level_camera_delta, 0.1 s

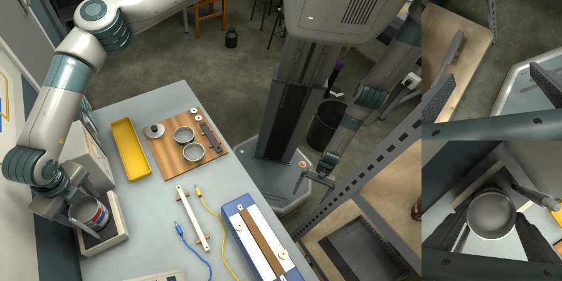R -366 661 232, -6 100 2, 36 1 93, 81. L 486 1208 480, -23 88 -41, -88 -1 47, 128. Base. Camera 1667, -1 82 57, 100 2 0

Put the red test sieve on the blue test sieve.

R500501500500500500520 L500500500500500500500 B500500500
